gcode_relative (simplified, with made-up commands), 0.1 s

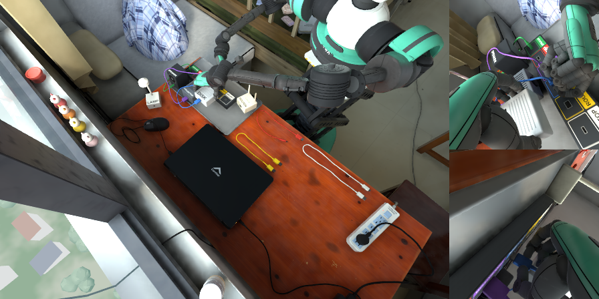R 511 -237 54, 93 23 -29, -30 91 -27, 3, tips 18 34 107, 18 60 108, 6 45 63, -10 43 56, -22 42 51. L 539 -175 104, 2 2 -100, -27 96 1, 69, tips 14 -10 124, 21 -93 125, 4 -94 125, -12 -95 121, -28 -89 109. Base. Camera 758 409 878, -17 -37 -91, -88 48 -3

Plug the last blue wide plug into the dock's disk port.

T1 G91 G1 X-0.9 Y1.0 Z6.7 A0.8 B1.5 C-0.9 S0.0
T1 M100 (thumb) -0.1 -1.3 1.5
T1 M100 (index) 0.4 1.2 1.6
T2 G91 G1 X3.7 Y3.5 Z-0.1 A0.0 B0.0 C0.0 S53.9
